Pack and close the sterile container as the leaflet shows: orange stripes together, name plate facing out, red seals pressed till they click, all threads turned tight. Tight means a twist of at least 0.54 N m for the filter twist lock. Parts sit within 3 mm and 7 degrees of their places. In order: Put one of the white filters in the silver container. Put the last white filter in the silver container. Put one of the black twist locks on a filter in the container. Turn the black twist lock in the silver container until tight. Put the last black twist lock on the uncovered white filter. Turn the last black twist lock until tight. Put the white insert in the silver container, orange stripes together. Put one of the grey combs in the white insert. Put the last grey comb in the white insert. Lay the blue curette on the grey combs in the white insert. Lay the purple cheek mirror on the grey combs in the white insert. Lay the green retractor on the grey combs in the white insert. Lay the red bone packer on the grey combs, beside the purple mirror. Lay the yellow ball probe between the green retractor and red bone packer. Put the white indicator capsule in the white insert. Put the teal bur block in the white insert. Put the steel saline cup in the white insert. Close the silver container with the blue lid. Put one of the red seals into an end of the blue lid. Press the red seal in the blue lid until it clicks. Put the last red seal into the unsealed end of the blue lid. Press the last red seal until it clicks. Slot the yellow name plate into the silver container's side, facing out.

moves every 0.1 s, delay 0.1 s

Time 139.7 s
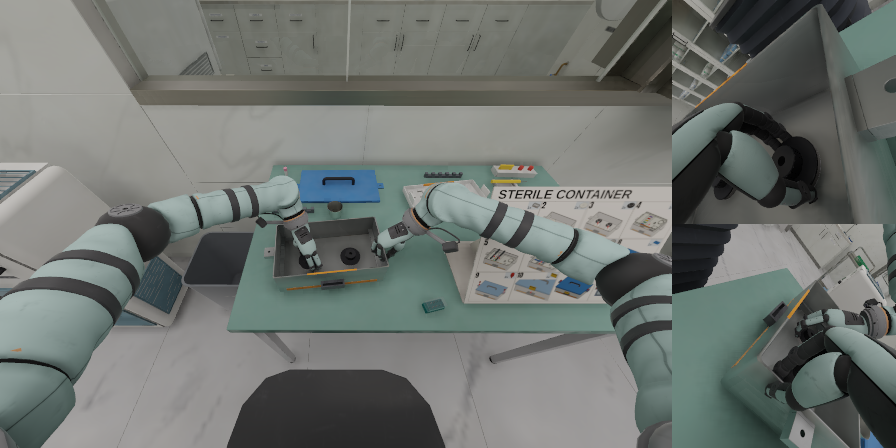C552 R531626322500600500401500489000t514534604i519544605m503545605e609575279 L480641328500600500444500583048t513493605i519432606m503431605e422571301 E500544

L501498499500527501500
L500498499501527500500
L500498498501527500500
Rt503525487i497482491 L501498498501527501500
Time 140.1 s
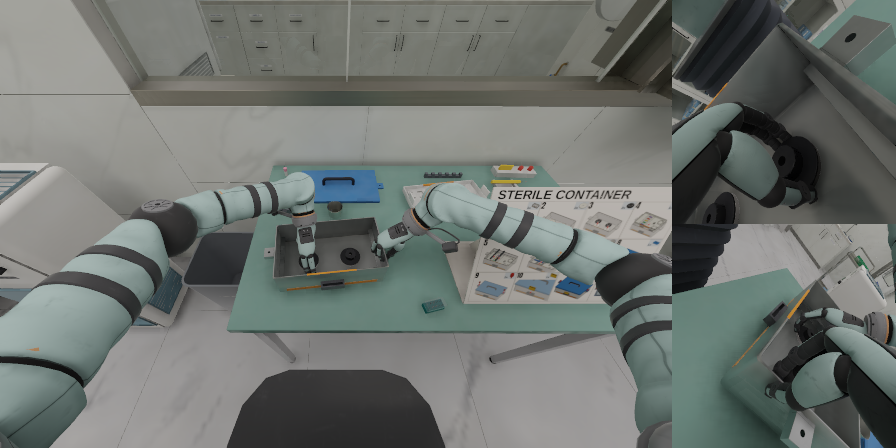C552 R531626322500600500401500489000t514534604i519544605m503545605e609576279 L480641328501600500483501598048t513493605i519432606m503431605e432571303 E500544

L501498499501528501500
L500498499501528501500e520497502
L500498499501528501500
L500498499501527501500t494459488
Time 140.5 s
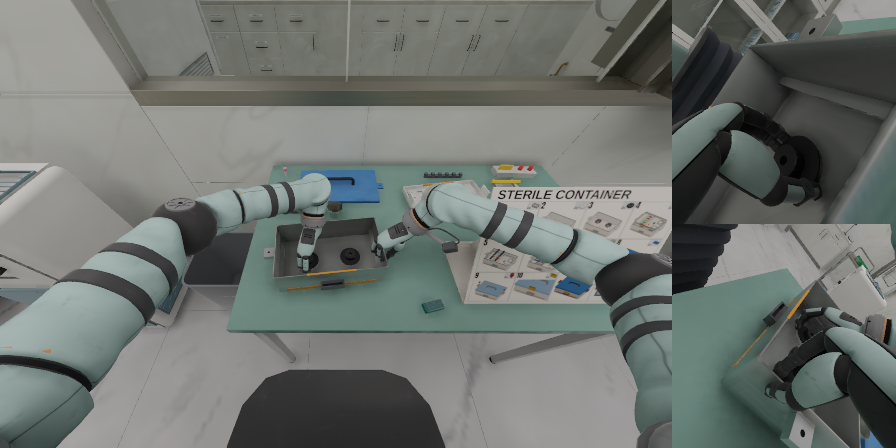C552 R531626322500600500401500489000t514534604i518544605m503545605e609576279 L480641328500600500523500597048t518493605i518432606m503432605e440571304 E500544

L499498499501521500500
L499498499501514500500t489459488m502512497
L499498499501511500500
R499498499 L499498499500496500500t486460488
